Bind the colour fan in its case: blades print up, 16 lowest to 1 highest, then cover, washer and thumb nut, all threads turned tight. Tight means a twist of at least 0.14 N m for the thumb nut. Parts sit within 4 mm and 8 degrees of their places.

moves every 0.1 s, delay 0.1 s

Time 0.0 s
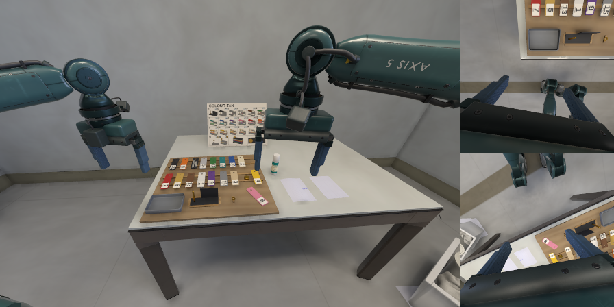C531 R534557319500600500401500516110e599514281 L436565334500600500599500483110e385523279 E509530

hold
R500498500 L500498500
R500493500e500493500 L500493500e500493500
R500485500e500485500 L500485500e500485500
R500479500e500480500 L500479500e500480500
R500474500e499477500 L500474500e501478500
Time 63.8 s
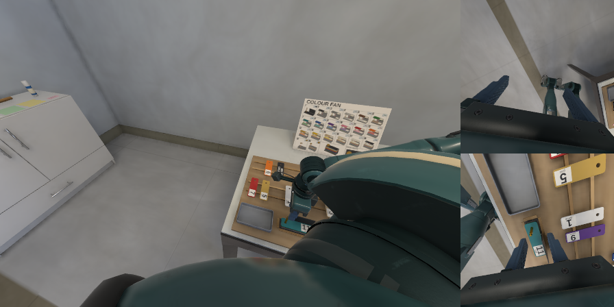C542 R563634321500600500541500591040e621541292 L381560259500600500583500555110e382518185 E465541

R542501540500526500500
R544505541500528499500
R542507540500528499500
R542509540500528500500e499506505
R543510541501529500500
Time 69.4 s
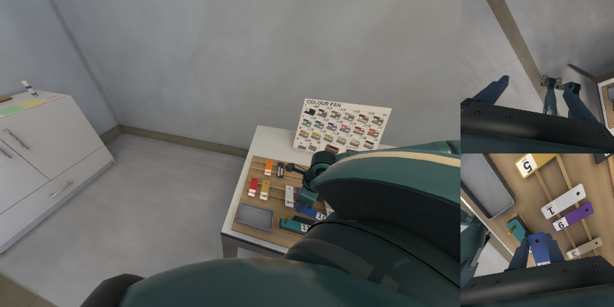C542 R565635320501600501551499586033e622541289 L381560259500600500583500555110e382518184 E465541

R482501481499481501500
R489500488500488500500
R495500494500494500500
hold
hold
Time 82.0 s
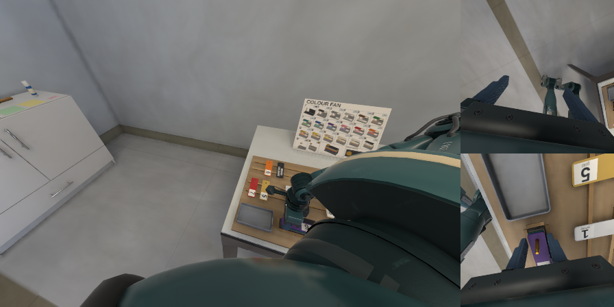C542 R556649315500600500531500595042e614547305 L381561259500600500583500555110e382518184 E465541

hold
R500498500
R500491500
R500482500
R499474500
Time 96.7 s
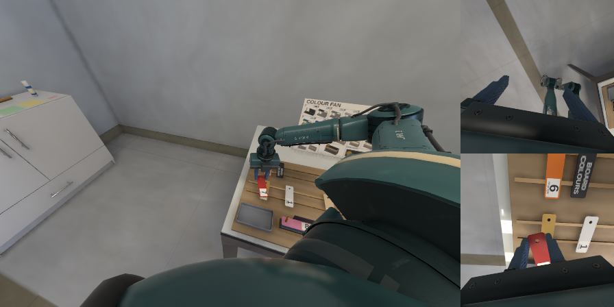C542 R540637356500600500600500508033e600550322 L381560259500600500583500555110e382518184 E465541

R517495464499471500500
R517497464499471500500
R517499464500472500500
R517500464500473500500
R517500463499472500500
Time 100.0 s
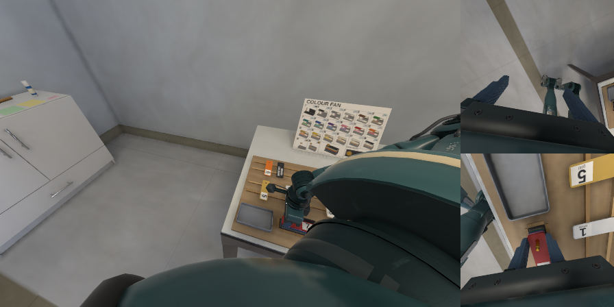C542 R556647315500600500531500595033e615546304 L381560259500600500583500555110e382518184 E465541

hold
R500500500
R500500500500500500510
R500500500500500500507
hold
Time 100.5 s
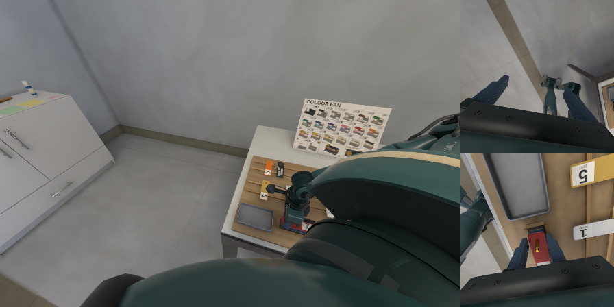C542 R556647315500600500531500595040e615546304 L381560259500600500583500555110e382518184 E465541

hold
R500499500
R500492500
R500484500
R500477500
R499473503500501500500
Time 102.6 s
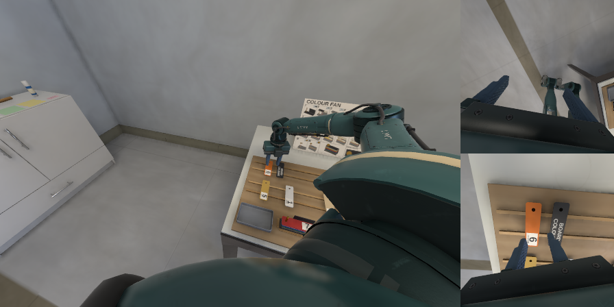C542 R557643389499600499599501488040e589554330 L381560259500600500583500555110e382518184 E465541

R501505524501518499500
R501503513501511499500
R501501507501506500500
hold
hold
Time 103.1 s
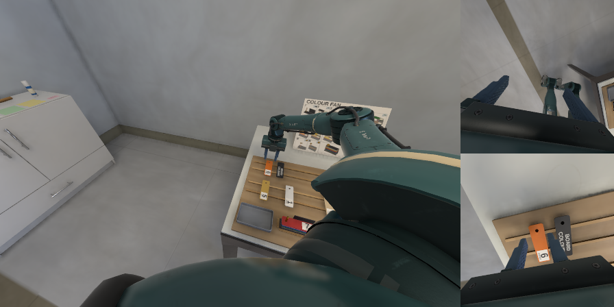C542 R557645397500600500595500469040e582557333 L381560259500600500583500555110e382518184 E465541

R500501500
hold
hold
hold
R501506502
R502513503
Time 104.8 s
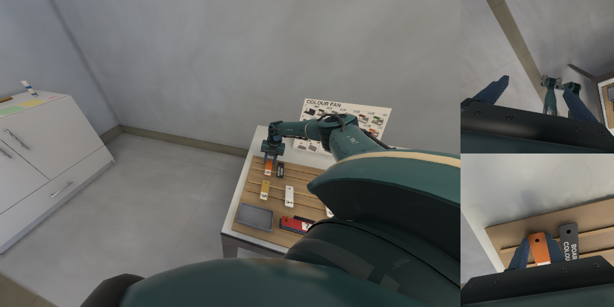C542 R557653398500600500595500469033e577562334 L381560259500600500583500555110e382518184 E465541

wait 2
R500494500
R500487497500499500500
R501479485499494500500
R501474471499487500500
R501473459500480500500
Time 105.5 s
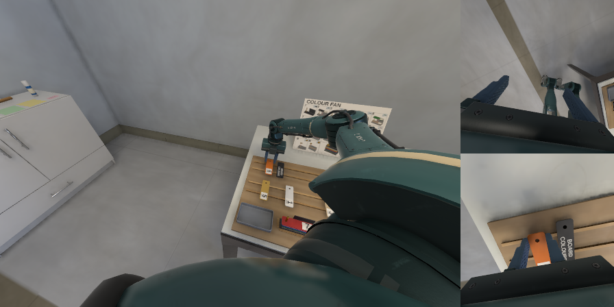C542 R558646394500600500597500475033e587556331 L381560259500600500583500555110e382518184 E465541

R501475450499475500500
R502481446499472500500
R501487443499471501500
R501493442499471501500
R502496441499471500500
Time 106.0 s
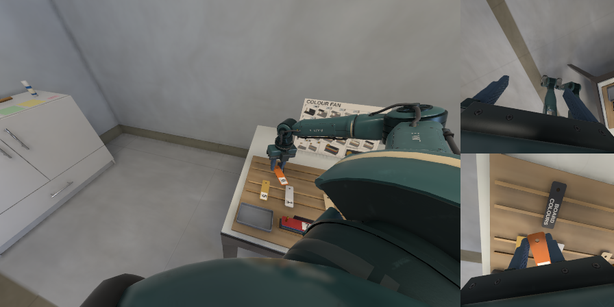C542 R558636366500600501597500524033e608548314 L381560259500600500583500555110e382518184 E465541

R502499442499471500500
R501501441499471500500
R501501442499472500500e517494474
R502501442499472500500e516495473
R502501448499472500500e512495477
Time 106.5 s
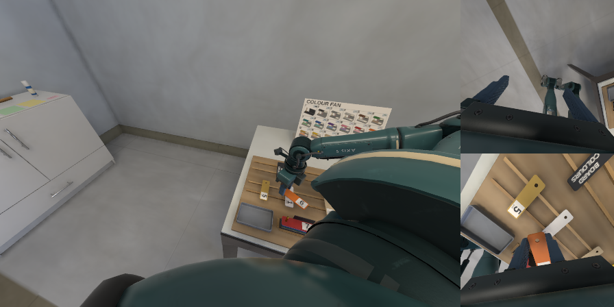C542 R559635334500600501571499571033e618544299 L381560259500600500583500555110e382518184 E465541

R501500456499472500500
R500500466499476500500
R501501475499482500500
R501500486499489500500
R500500493500495500500
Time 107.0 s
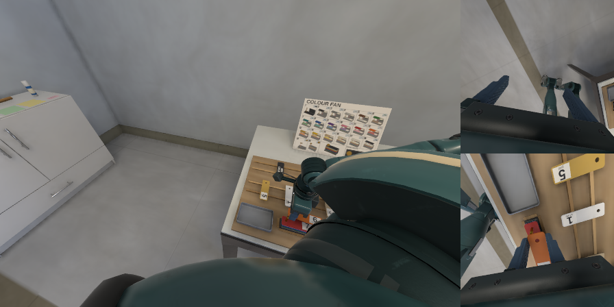C542 R560636315500600500535500594033e621542292 L381560259500600500583500555110e382518184 E465541

R500500498500498500500
hold
hold
hold
hold
R496502502500501500500
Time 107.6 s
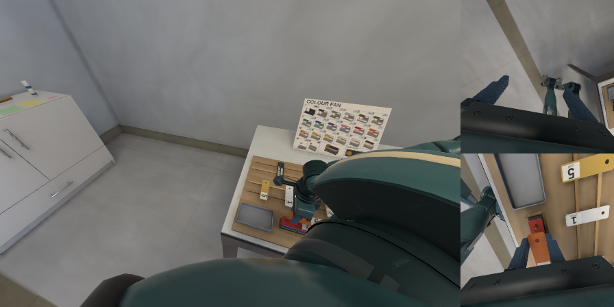C542 R560636314500600500532500595033e621541292 L381560259500600500583500555110e382518184 E465541

R493503503
R492504503500501500500
R493505502
R496505501
R498505501
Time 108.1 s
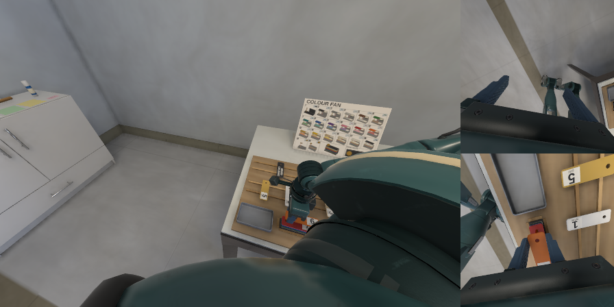C542 R556638315500600500533500594033e618543298 L381560259500600500583500555110e382518184 E465541

R500506500
R500508500
R500512500
R500515500
R500514500
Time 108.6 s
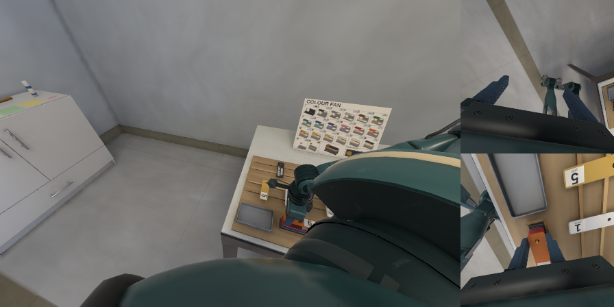C542 R556643315500600500533500594033e616545302 L381560259500600500583500555110e382518184 E465541

R500511500500499500500
R500506500
hold
hold
R500500500500500500510
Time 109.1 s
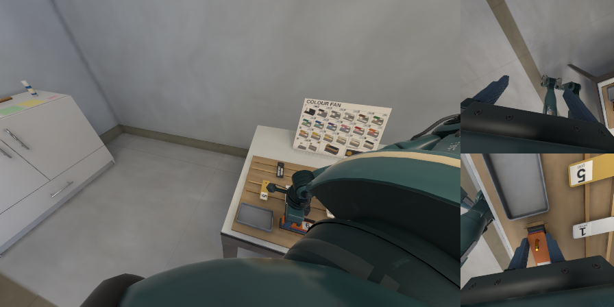C542 R556647315500600500532500595033e615546304 L381560259500600500583500555110e382518184 E465541

R500500500500500500507
hold
hold
R500499500
R500493500
R500485500
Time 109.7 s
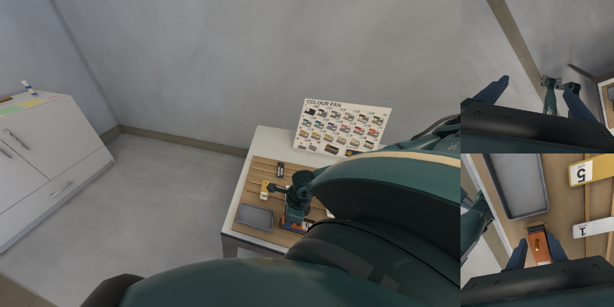C542 R556646315500600500532500595040e616545303 L381560259500600500583500555110e382518184 E465541

R500478500
R499474501
R497479510500506500500
R495486520500513500500
R494493526500520500500
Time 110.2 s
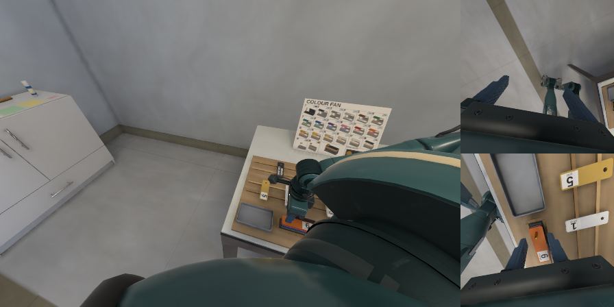C542 R555635318500600500538500592040e618543298 L381560259500600500583500555110e382518185 E465541

R494498529500525500500
R494501530500528500500
R494502529500528499500
R494503530500528500500
R494505530501529500500
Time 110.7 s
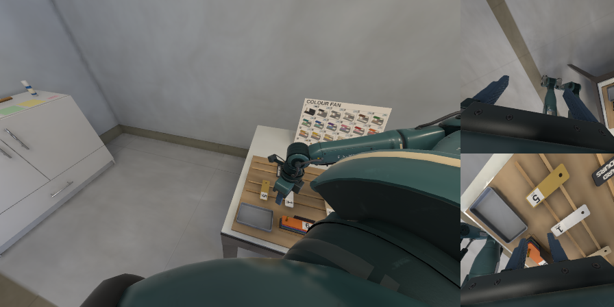C542 R552634334500600499577500564040e613546306 L381560259500600500583500555110e382518184 E465541

R494507529501529500500
R494509528500528500500
R494511527500528500500
R494511527501528499500e485503519
R495512527501528499500
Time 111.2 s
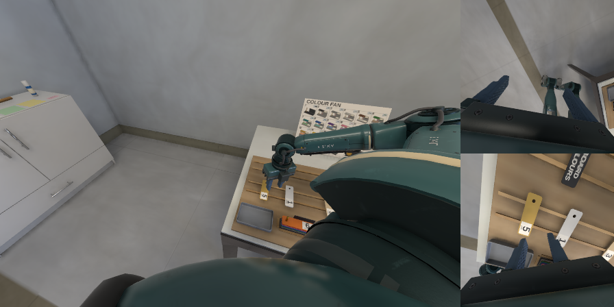C542 R549639349500600499599500514040e606549316 L381560259500600500583500555110e382518184 E465541

R495512527501527500500
R496512523500524500500
R496509519500519500500
R497506512501511500500
R499503506501505500500
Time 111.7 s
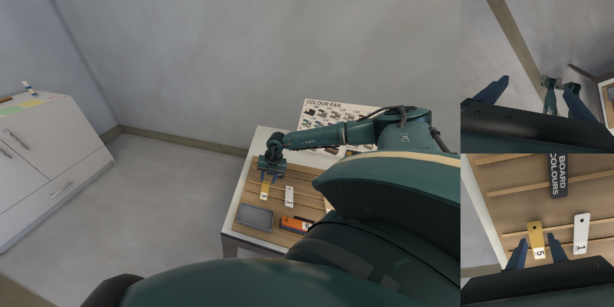C542 R546645361500600499596500471040e599552323 L381561259500600500583500555110e382518184 E465541

hold
hold
hold
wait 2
R500506501
R501512503
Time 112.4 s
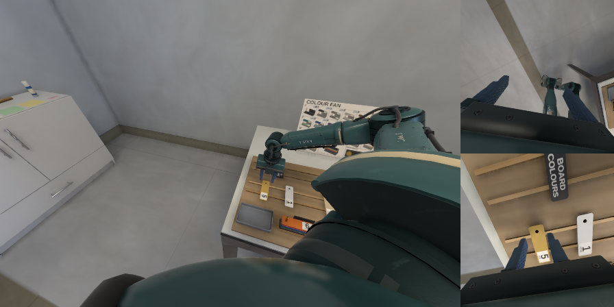C542 R546646363500600500595500469040e598553323 L381561259500600500583500555110e382518184 E465541

R501517503
R501517502
R501512501
R501506500
hold
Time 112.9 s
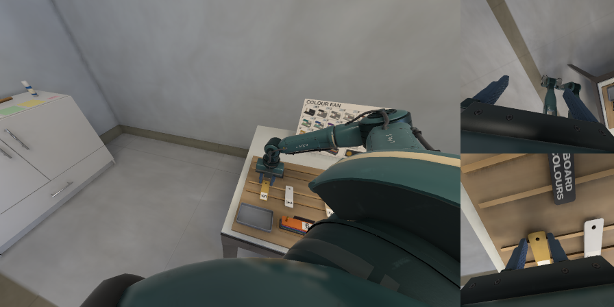C542 R547653364500600500595500469040e596555325 L381561259500600500583500555110e382518184 E465541

hold
R500500500500500500490
hold
hold
hold
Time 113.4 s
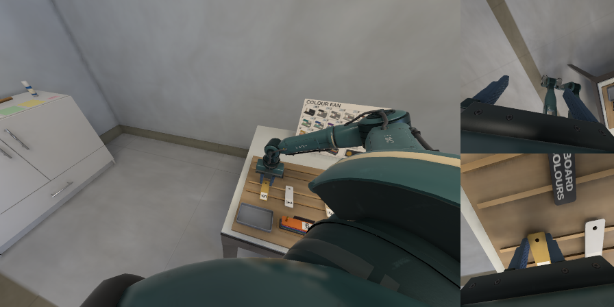C542 R547653364500600500595500469033e596555325 L381561259500600500583500555110e382518184 E465541

hold
R500500500500500500496
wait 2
R500494500
R500486500500499500500
R500476498500494500500
R501470494500487500500
R503471486499480500500
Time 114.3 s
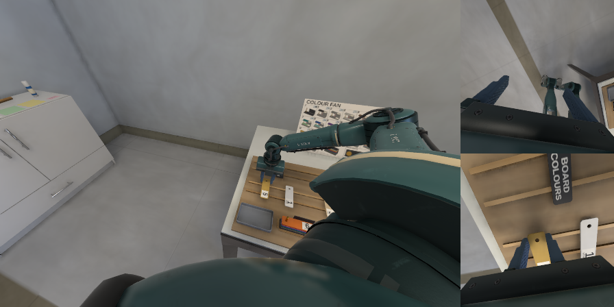C542 R547646363500600500597500476033e600552322 L381561259500600500583500555110e382518184 E465541

R506478477499475500500
R508485471500472500500
R509490468500471500500
R509494466499471500500
R509497465499472500500
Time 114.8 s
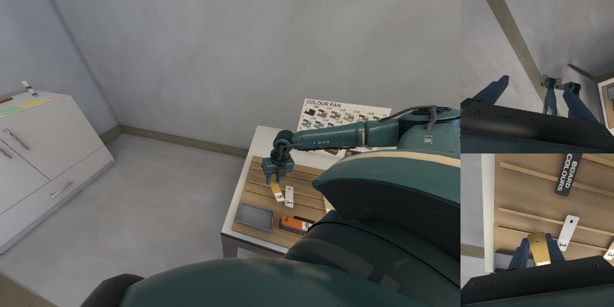C542 R551636349500600501597500525033e610548312 L381561259500600500583500555110e382518184 E465541

R509499465499472500500
R509500466499472500500e513497479
R509500466499472500500e514498478 Le499503500
R509500466500472500500
R508500466500472501500
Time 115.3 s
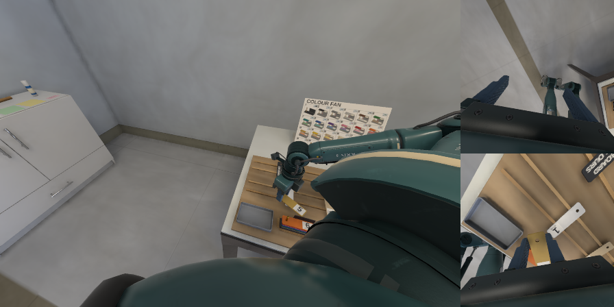C542 R556635330500600500571500571033e617545300 L381560259500600500583500555110e382519184 E465541

R509502465499473500500
R507501471499477500500
R506500478500482500500
R504500487500489500500
R502500494500494500500
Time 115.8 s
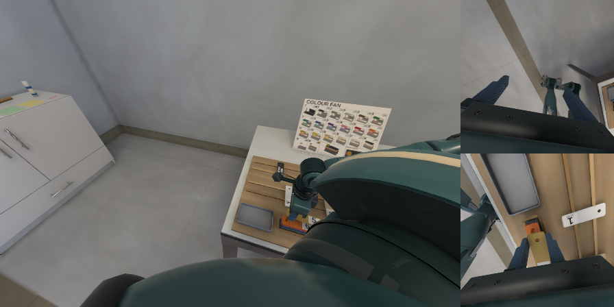C542 R559636315500600500535500594033e621542292 L381561259500600500583500555110e382519185 E465541

R500500498
hold
hold
hold
hold
R497502501
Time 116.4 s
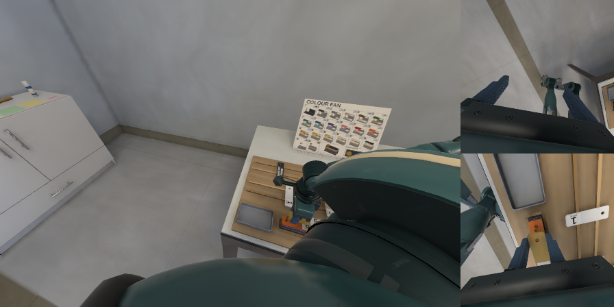C542 R560636314500600500532500595033e621542292 L381561259500600500583500555110e382519185 E465541

R493503502
R492504503
R494504502
R496505501
R498505500
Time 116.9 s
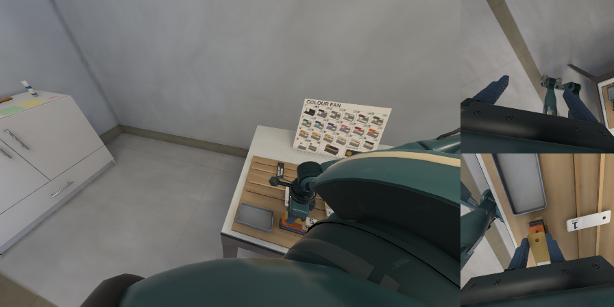C542 R556638315500600500532500595033e619544297 L381561259500600500583500555110e382519185 E465541

R500506500
R501508500
R500511500
R500513500
R500513500
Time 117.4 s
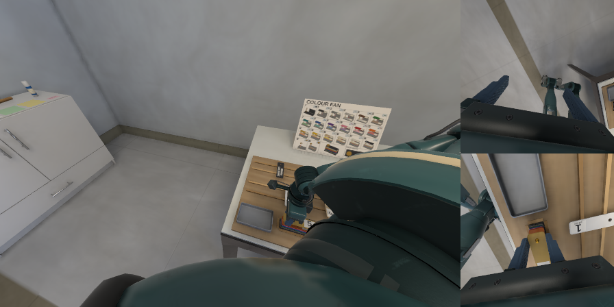C542 R556643315500600500532500595033e617545301 L381561259500600500583500555110e382519185 E465541

R500510500500499500500
R500505500
R500502500
hold
hold
R500500500500500500510
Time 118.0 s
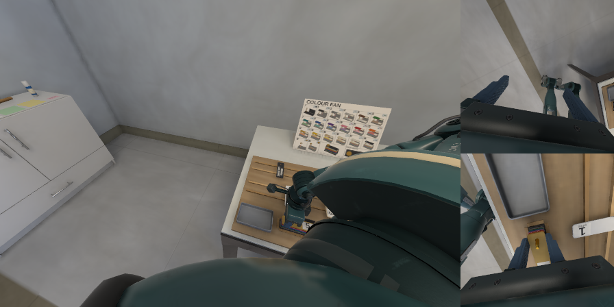C542 R556646315500600500531500595033e616546303 L381561259500600500583500555110e382519185 E465541

R500500500500500500507
hold
hold
R500499500
R500493500
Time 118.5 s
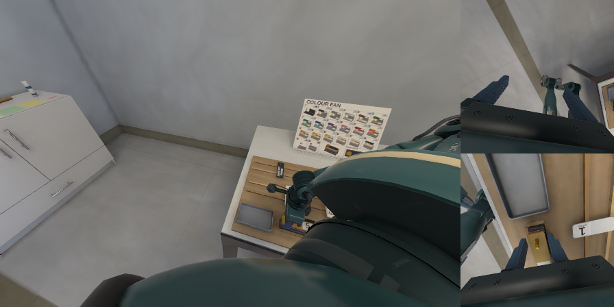C542 R556646315500600500531500595040e616546303 L381561259500600500583500555110e382519185 E465541

R500486500
R500480500
R503476501500501500500e511496479
R518479505500506500500
R535486508500512500500
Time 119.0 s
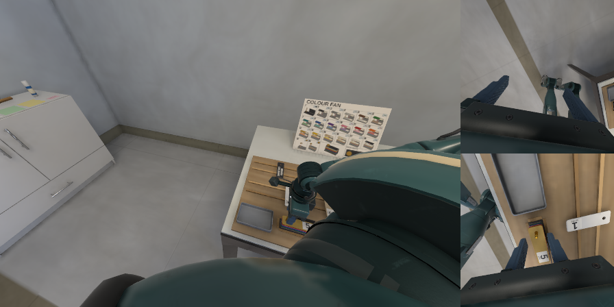C542 R560636316500600500535500594040e621543292 L381561259500600500583500555110e382519184 E465541

R546494510499520500500
R551500512499526500500
R552505513500529500500e506493468
R551507512500529499500e504499475
R551508511500529499500e503499480
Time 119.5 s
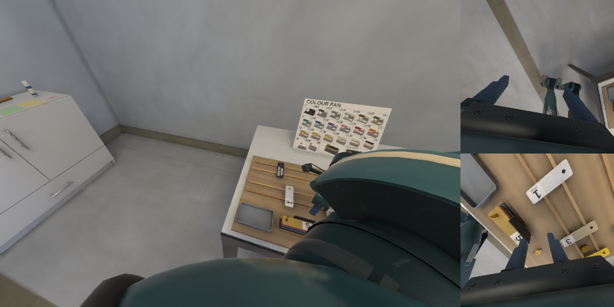C542 R586636322500600499573501568040e625538273 L381560259500600500583500555110e382519185 E465541

R551509512500528499500e502499487
R551510512500528499500e501504492
R551510512501529500500
R552510511501529500500
R550510511500528499500e500507505
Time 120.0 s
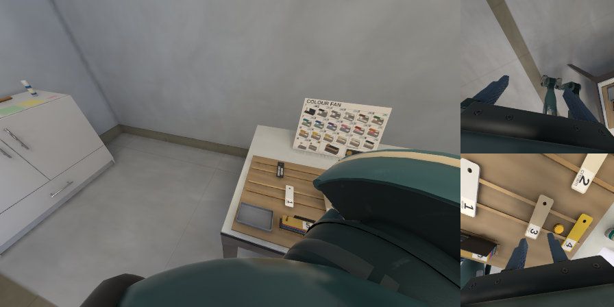C542 R615640328499600500598501520040e626539269 L381560259500600500583500555110e382519185 E465541

R546510511500528499500e500511507 Le501496499
R541509510500528499500e500510507
R532507507500523500500e500509508
R524505505500518500500
R514502503500511499500
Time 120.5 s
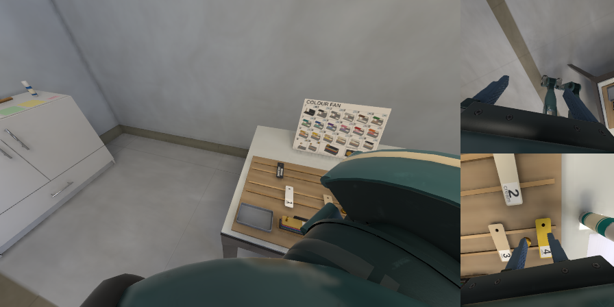C542 R635646333499600500596501474040e626545273 L381561259500600500583500555110e382518184 E465541

R506501502500505499500
hold
hold
hold
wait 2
R502506503
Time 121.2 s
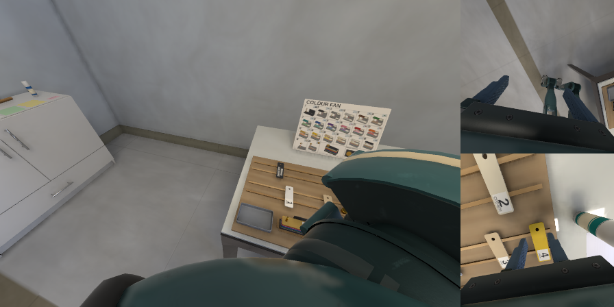C542 R636646333500600500595500469040e625545274 L381561259500600500583500555110e382518184 E465541

R503512505
R502516506
R502517504
R501512503
R500506501
